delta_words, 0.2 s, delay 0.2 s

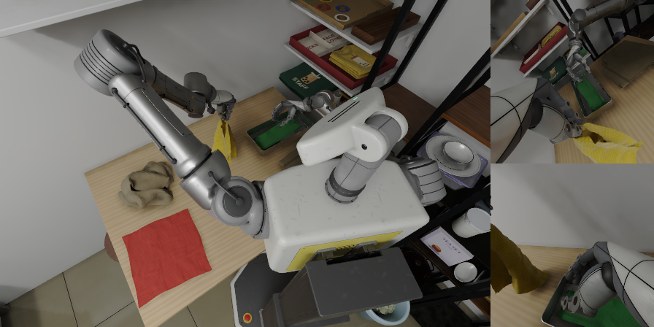R 169 904 858, -55 72 -42, -61 0 79, 29, tips 15 28 134, 25 74 136, 7 73 135, -11 74 131. L -69 773 758, -4 100 6, -80 0 -59, 0, tips 17 -40 136, 25 -53 135, 6 -53 136, -12 -51 132. Base. Camera 1087, 1 83 56, 100 -2 0

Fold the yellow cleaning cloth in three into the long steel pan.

R right 1 down 1 away 1 tipnear 2 cw 1 tipleft 3t500500500i500500500m500500500r500500500 L right 10 up 20 away 1 tipnear 1t502484495i497509497m500504498r500500500 B500500500
